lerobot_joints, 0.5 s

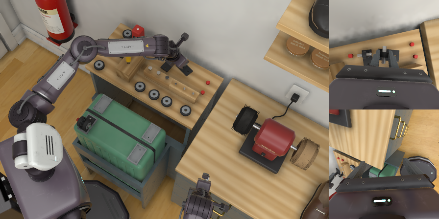R joints 92 70 -86 113 -70 1 -1, 510 -247 984, 33 27 -91, -64 -65 -42, 110. L joints 103 27 -122 54 -51 7 -46, 749 291 950, 47 6 -88, 18 -98 3, 23. Torso joints 711. Base. Camera 188 -439 2448, 23 34 -91, 87 -49 3
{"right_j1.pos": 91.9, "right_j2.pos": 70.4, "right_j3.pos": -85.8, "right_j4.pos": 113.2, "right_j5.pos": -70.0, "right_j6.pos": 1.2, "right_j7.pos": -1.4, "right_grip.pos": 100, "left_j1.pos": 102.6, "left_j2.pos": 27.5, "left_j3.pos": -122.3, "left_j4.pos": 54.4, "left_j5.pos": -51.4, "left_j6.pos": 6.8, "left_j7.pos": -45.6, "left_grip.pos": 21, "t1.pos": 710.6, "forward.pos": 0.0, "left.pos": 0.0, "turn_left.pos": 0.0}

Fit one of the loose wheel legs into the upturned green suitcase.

{"right_j1.pos": 91.8, "right_j2.pos": 70.4, "right_j3.pos": -85.9, "right_j4.pos": 113.1, "right_j5.pos": -69.9, "right_j6.pos": 1.1, "right_j7.pos": -1.4, "right_grip.pos": 100, "left_j1.pos": 111.8, "left_j2.pos": 26.4, "left_j3.pos": -115.4, "left_j4.pos": 72.1, "left_j5.pos": -76.2, "left_j6.pos": 4.4, "left_j7.pos": -6.3, "left_grip.pos": 0, "t1.pos": 711.2, "forward.pos": 0.0, "left.pos": -0.1, "turn_left.pos": 0.0}
